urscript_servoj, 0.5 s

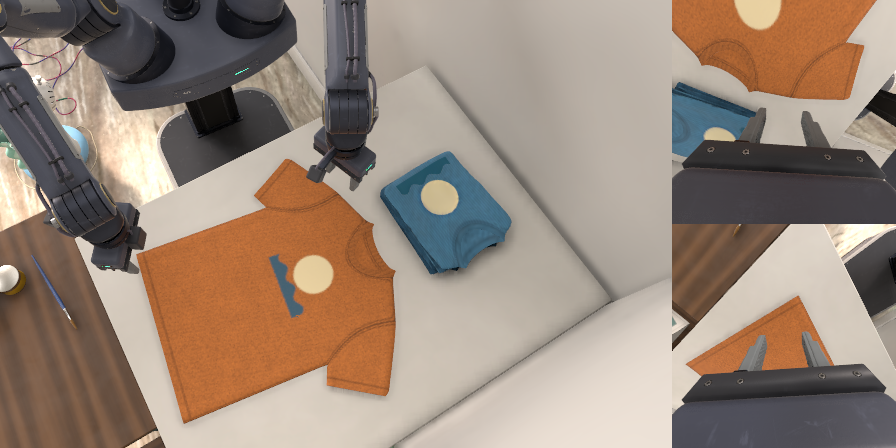R joints 11 37 6 81 -27 62 -53, 535 -304 943, 0 0 -100, -86 52 0, 50. L joints -8 48 9 70 -27 70 -42, 576 118 964, 0 0 -100, -93 -38 0, 51. Torso joints 521. Base. Camera 972 -124 1880, -32 19 -93, 46 89 2
servoj([0.1946, 0.6402, 0.0982, 1.4221, -0.4670, 1.0864, -0.9233]) # right
rq_move(138) # right
servoj([-0.1415, 0.8408, 0.1500, 1.2179, -0.4794, 1.2217, -0.7413]) # left
rq_move(138) # left
set_torso([0.521])
set_base([0.000, 0.000, 0.0000])

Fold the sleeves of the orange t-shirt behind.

servoj([0.2686, 0.7592, 0.1430, 1.3563, -0.5185, 1.0315, -1.2052]) # right
servoj([-0.0844, 0.9759, 0.1904, 1.1618, -0.5565, 1.1509, -1.0416]) # left
